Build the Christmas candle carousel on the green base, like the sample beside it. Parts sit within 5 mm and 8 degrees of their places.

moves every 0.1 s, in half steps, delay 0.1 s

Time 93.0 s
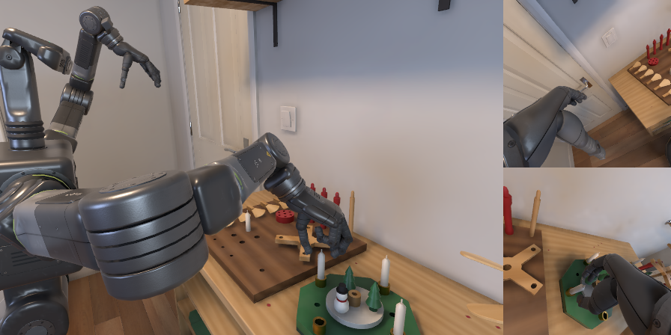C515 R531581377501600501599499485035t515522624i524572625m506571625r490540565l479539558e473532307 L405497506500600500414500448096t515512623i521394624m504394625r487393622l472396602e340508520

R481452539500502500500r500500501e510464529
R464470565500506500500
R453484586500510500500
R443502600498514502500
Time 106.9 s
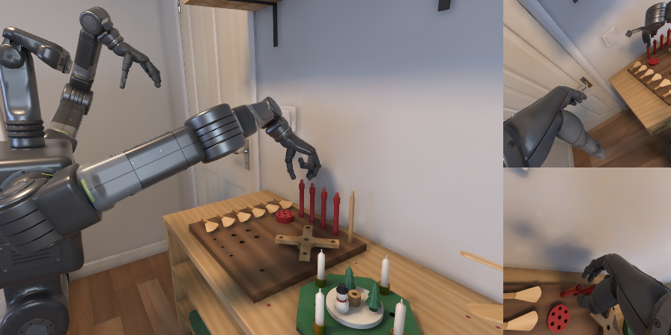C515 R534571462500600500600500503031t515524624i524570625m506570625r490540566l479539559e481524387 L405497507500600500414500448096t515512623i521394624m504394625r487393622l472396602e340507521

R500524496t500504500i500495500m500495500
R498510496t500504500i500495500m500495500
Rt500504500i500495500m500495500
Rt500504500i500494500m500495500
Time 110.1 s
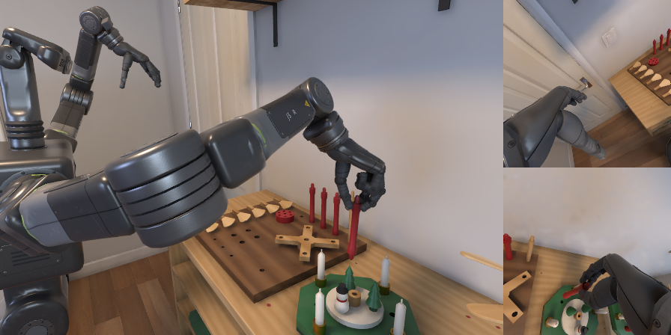C515 R550560374500600500600500503010t515533624i524557626m505557625r490542556l478542551e475527312 L405497506500600500414500448096t515512623i521394624m504394625r487393622l472396602e340508521

R536526407t500511497r500501500
R531528422
R518530451
R508524479
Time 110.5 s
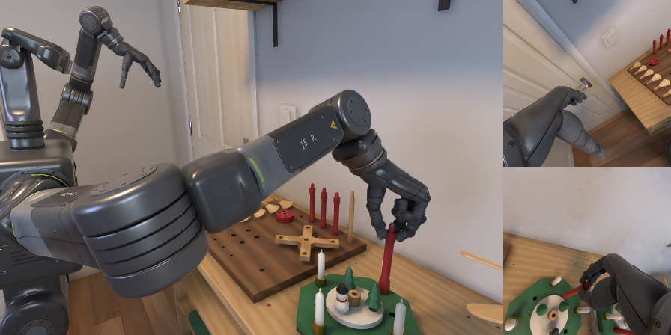C515 R556565357500600500600500503010t515533624i524557626m505557625r490543556l478542551e473531306 L405497506500600500414500448096t515512623i521394624m504394625r487393622l472396602e340508521

R500514496
hold
hold
hold
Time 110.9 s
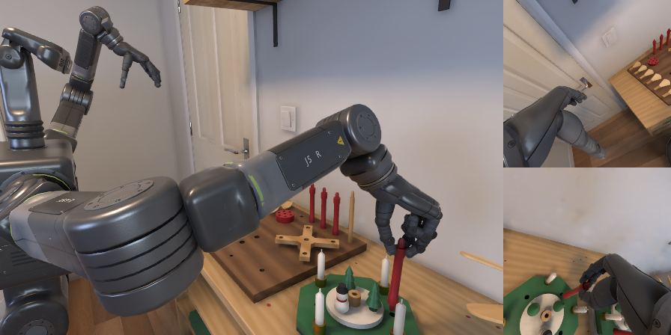C515 R558568354500600500600500503010t515533624i524557626m505557625r490543556l478542551e472533305 L405497506500600500414500448096t515512623i521394624m504394625r487393622l472396602e340508521

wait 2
R500498504
hold
R498498504
hold
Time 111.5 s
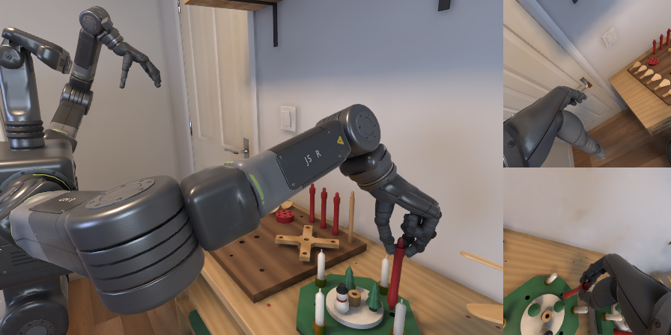C515 R558568355500600500600500503010t515533624i524557626m505557625r490543556l478542551e472533305 L405497506500600500414500448096t515512623i521394624m504394625r487393622l472396602e340508521

hold
hold
Rt500511497i499495498m500496498r499498500
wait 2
Ri499494498r500499501
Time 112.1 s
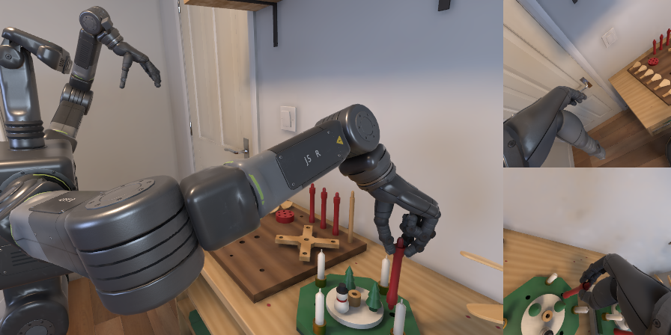C515 R558568355500600500600500503010t514533624i524557626m505558625r490541556l478542551e472533305 L405497506500600500414500448096t515512623i521394624m504394625r487393622l472396602e340508521

hold
Rr500499501
hold
hold
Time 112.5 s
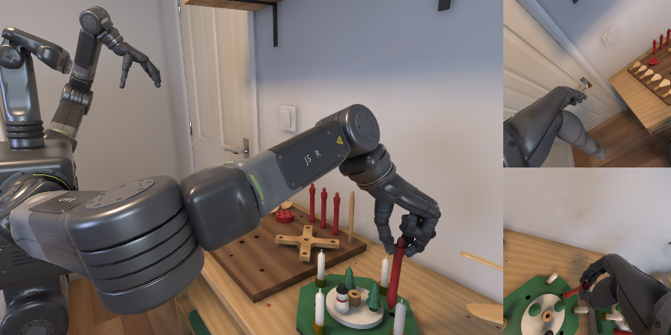C515 R558568355500600500600500503010t514533624i524557626m505558626r490540557l478542551e472533305 L405497506500600500414500448096t515512623i521394624m504394625r487393622l472396602e340508521

hold
R498500502500500498500
R498504502500502496500
R500506502501502494500
R500506502501500494500
R498508502
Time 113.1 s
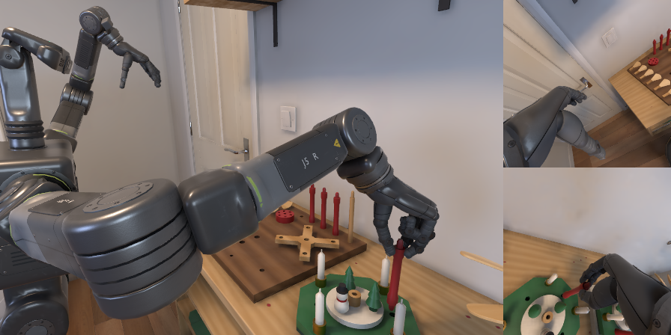C515 R558569355502600500600498502010t514533624i524557626m505558626r490540557l478542551e472534304 L405497506500600500414500448096t515512623i521394624m504394625r487393622l472396602e340508521

R498508500
R498508500
R500508500
R500510502
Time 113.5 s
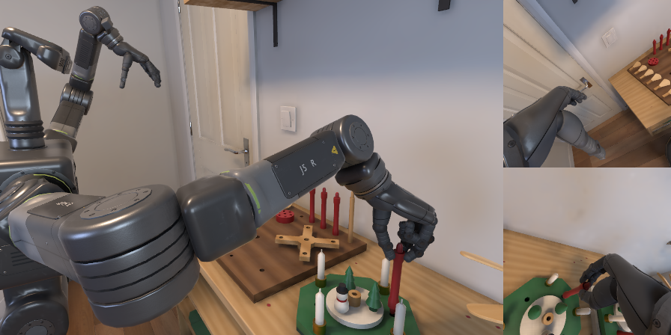C515 R558572355504600500600496502010t514533624i524557626m505558626r490540557l478542551e471535303 L405497506500600500414500448096t515512623i521394624m504394625r487393622l472396602e340508521

R498510502
R498506502
hold
hold
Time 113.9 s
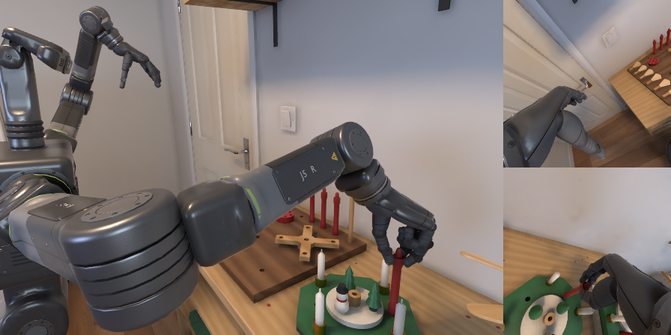C515 R558574355504600500600496502010t514533624i524557626m505558625r490540557l478542551e471536303 L405497506500600500414500448096t515512623i521394624m504394625r487393622l472396602e340508521

hold
R498506500t500505499i499497499m500498499r500499500
R498514500t500501500i500499500m500499500r500500501
R500514498t500499500i500501500m500501500r500501500
R500504500t500499500i500502500m500502500r500501500
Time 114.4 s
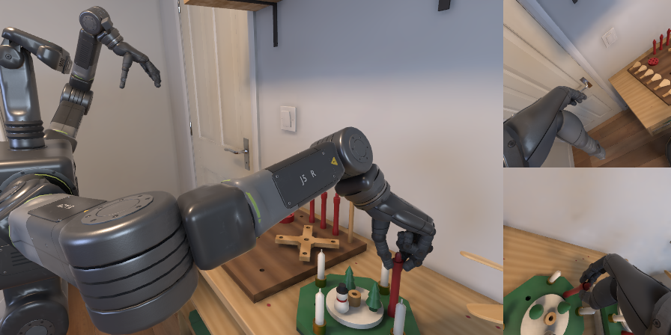C515 R558576355504600500600496503011t514532625i524558626m505558626r490540558l478542551e471536303 L405497506500600500414500448096t515512623i521394624m504394625r487393622l472396602e340508521

Rt500498500i500503500m500503500
R498496500t500498500i500503500m500503500
R500486500t501492500i500510500m500509500r500500502l500499503
R500472502t501488500i500513500m500513500r500499506
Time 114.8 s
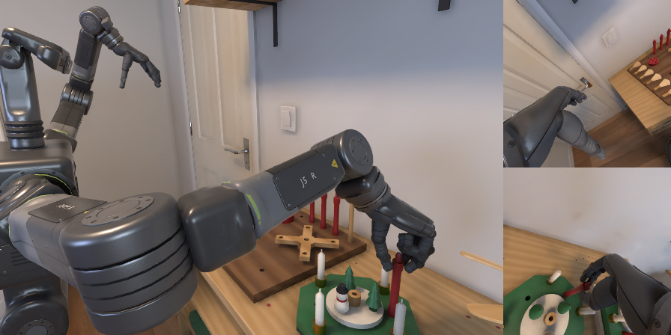C515 R558576355504600500600496502017t514530625i524561626m505562626r490540557l478542551e471537303 L405497506500600500414500448096t515512623i521394624m504394625r487393622l472396602e340508521

R498454502t501491500m501511500l501498506
R498440506r500500503l500499503e503478510
R494438524r500500502l500500503e506466519
R488446543r500500502l500500502e514470527
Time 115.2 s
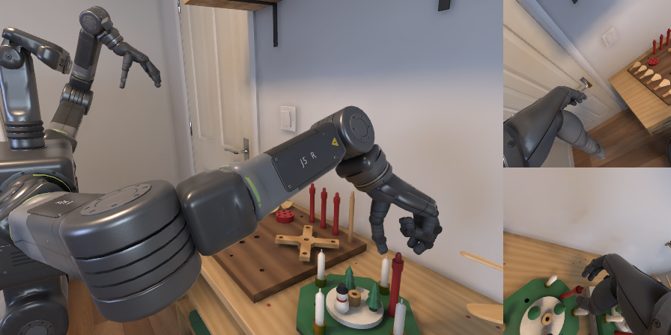C515 R558566356504600501600496502039t515520625i524573626m506574626r490540563l478540556e472534304 L405497506500600500414500448096t515512623i521394624m504394625r487393622l472396602e340508521

R482462573e519468538
R478476596r500500502e528468553
R477486610500500502500r500501501l501500501
R478494615500500502500r500501501
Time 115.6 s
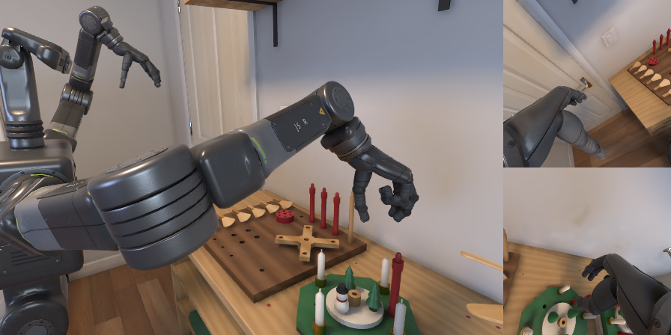C515 R554560372504600500600496502040t515519625i524574626m506574626r490539565l478540558e475527311 L405497506500600500414500448096t515512623i521394624m504394625r487393622l472396602e340508520

R481502611
R481506613500500502500l500499501e526476578
R481510611e523478582
R479510613500500502500e521484586
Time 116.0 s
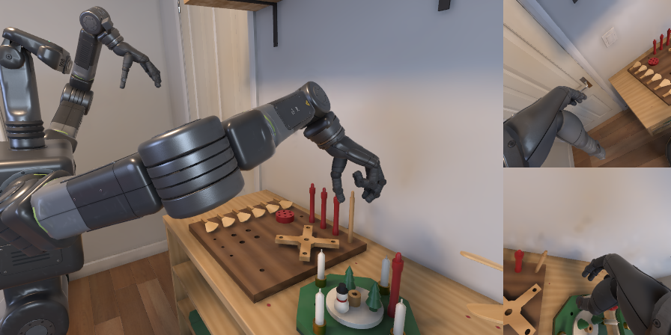C515 R550561398502600500600498502040t515519625i524574626m506574626r490540566l479539559e482521330 L405497506500600500414500448096t515512623i521394624m504394625r487393622l472396602e340508521

R481510611e517488588
R481512611e514492594
R481512611e508492595
R479512611502500502500
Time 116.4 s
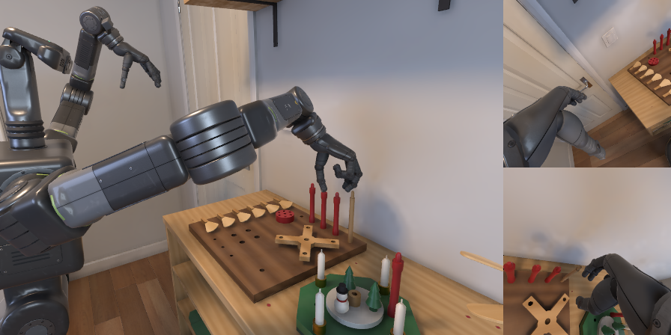C515 R547563419501600500600499502040t515519625i524574626m506574626r490540566l478539560e485520344 L405497506500600500414500448096t515512623i521394624m504394625r487393622l472396602e340508521

R479512609
R479510607
R482510599500500500500
R483508581
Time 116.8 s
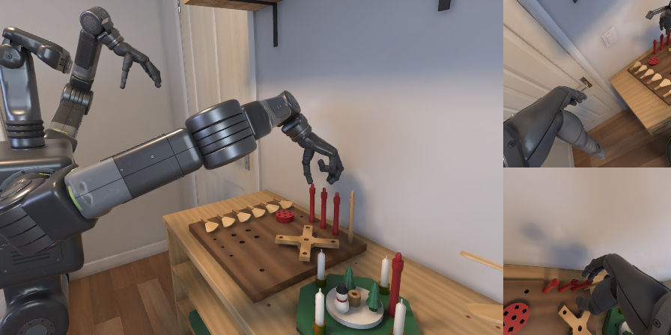C515 R543566444499600500600501502040t515519625i524574626m506574626r490540566l478539560e485521371 L405497507500600500414500448096t515512623i521394624m504394625r487393622l472396602e340507521

R488506553e485502557
R492504527e491502531
R497500508e497502512
hold
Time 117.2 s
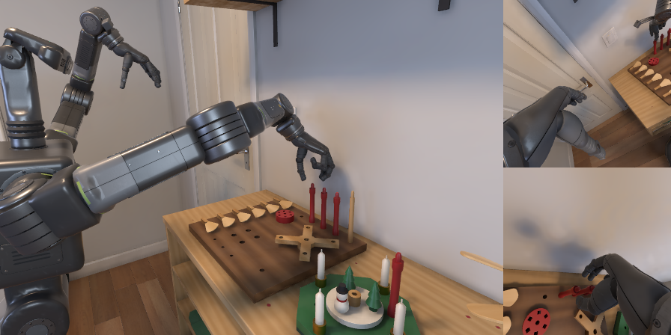C515 R541568452499600500600501502040t515519625i524574626m506574626r490540566l478539560e483522379 L405497507500600500414500448096t515512623i521394624m504394625r487393622l472396602e340508520

R500498498
hold
R500500498t500504500i499495500m500496500
R500506496t500506500i499493500m500494500
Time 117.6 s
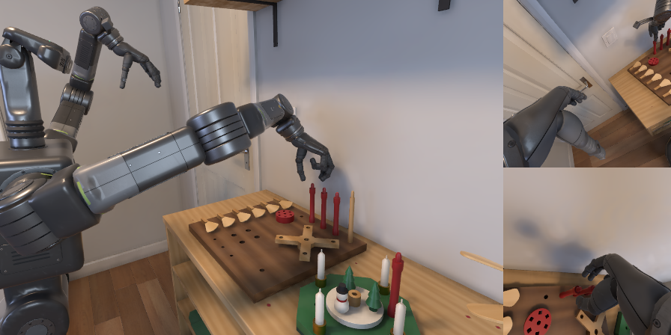C515 R541568452500600500600500502038t515520625i524573626m506573626r490540566l478539560e483522379 L405497507500600500414500448096t515512623i521394624m504394625r487393622l472396602e340508521

R499516494t500506500i500493500m500494500
R499530494t500505500i500493500m500494500
R498540496500498500500t500505500i500493500m500494500
R498536496t500505500i500493500m500494500
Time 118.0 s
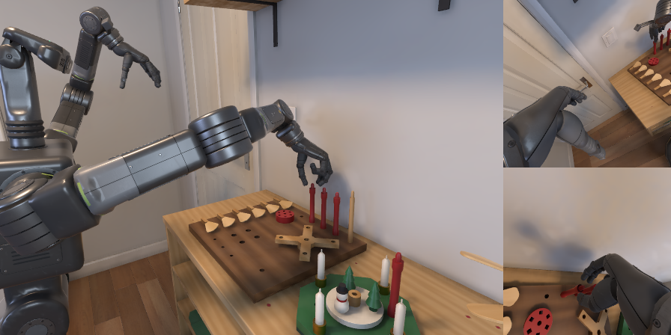C515 R541573452500600500600500502024t515526625i524564626m506566626r490540566l478539560e484524378 L405497507500600500414500448096t515512623i521394624m504394625r487393622l472396602e340507521

R498524498t500505499i500493499m500494499
R500508498t500505499i500493499m500494499
Rt500505500i500493500m500494500
Rt500501500i500499500m500499500
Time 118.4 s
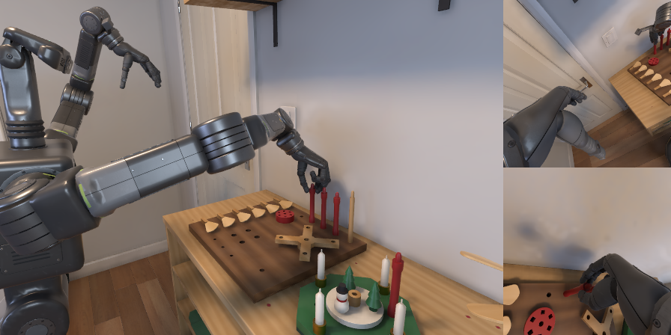C515 R541577452500600500600500503012t515531625i524556626m506559626r490540566l478539560e485526378 L405497507500600500414500448096t515512623i521394624m504394625r487393622l472396602e340507521

Rt500505499i499499499m500499499r500500499l500500499
R500500496t501510497i499498498m500497498r500500497l501500497
Rt501512496i499496497m500495497
Rt501510497i499495498r500500497l501501497
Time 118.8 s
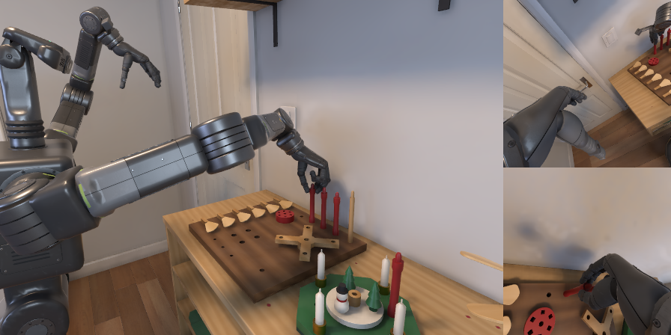C515 R541578452500600500600500503010t515533624i524556625m507560625r490540564l479539557e485527378 L405497507500600500414500448096t515512623i521394624m504394625r487393622l472396602e340508521

Rt501511497i499493498m499493497r500500497l501501497
R499498494
Rr500500497l500500498
R501498494
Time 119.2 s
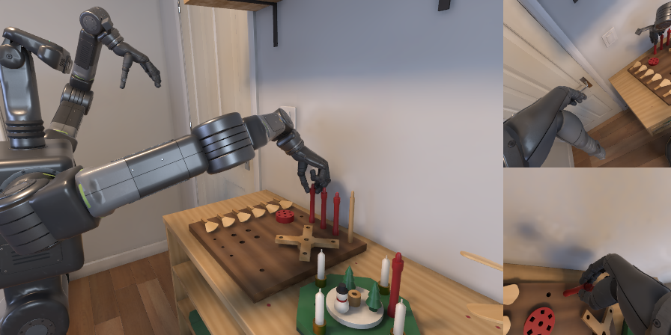C515 R541578452500600500600500503009t515533624i524554625m506559625r490540561l479540554e485527377 L405497507500600500414500448096t515512623i521394624m504394625r487393622l472396602e340508521

Ri498496499r500501497l500500498
hold
hold
R498488498i499495498r500501498l500501499
